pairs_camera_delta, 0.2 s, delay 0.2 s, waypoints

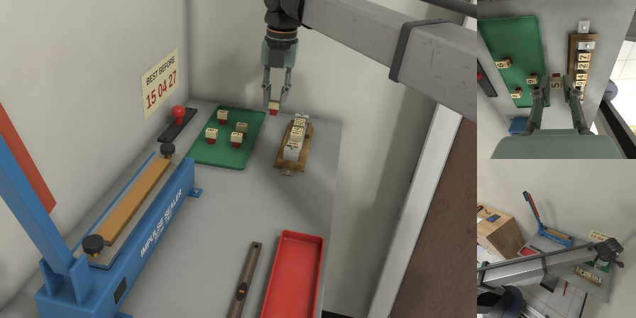R 82 -134 952, -5 84 54, 97 17 -18, 23. Base. Camera 1345, 4 -84 -54

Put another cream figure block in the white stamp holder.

position x=+42 y=+51 z=-53 rotation rx=-0.5 ry=-0.7 rz=-0.5 grip=-3 | base forward=+1 left=+0 turn_left=+0.0
